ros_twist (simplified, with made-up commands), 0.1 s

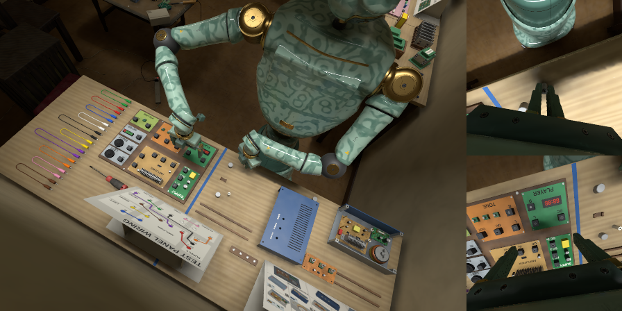R 394 -313 130, 0 1 -100, 0 100 1, 110. L 286 -80 25, 0 0 -100, 55 83 0, 11. Base. Camera 767 -8 1034, -43 -13 -89, -46 88 10

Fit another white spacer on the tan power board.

right_twist: {linear: {x: 0.000, y: 0.000, z: 0.000}, angular: {x: 0.00, y: 0.00, z: 0.00}}
right_gripper: {position: 0.110}
left_twist: {linear: {x: -0.002, y: 0.003, z: 0.043}, angular: {x: 0.00, y: 0.00, z: 0.00}}
left_gripper: {position: 0.000}
cmd_vel: {linear: {x: 0.000, y: 0.000}, angular: {z: 0.00}}
